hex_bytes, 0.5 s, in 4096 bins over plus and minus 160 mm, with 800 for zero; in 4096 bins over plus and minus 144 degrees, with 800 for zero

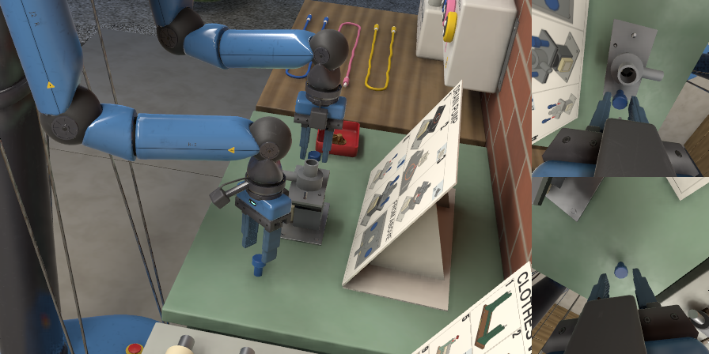R 52 814 1049, 0 100 0, 65 0 -76, 44. L 157 744 1278, 0 100 0, -99 0 16, 33. Base. Camera 1717, 4 53 84, 100 -8 0

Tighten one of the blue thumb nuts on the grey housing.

8008008008008008008818017F780280680246FA4E800800800
